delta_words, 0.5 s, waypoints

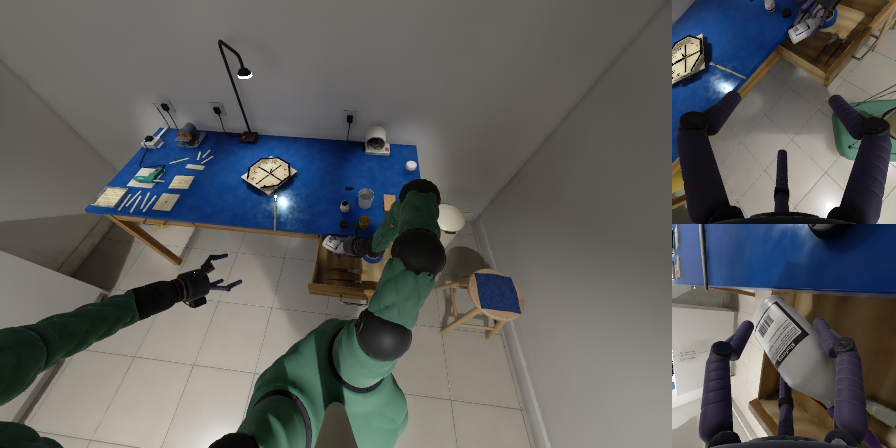R 2 959 528, -65 64 41, 73 39 56, 75. L -350 717 292, 51 63 58, 81 -12 -57, 102. Camera 1722, 0 83 56, 100 0 0

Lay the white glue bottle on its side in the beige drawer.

R right 12 down 61 near 3 tipaway 0 close 10 L right 0 tipaway 0
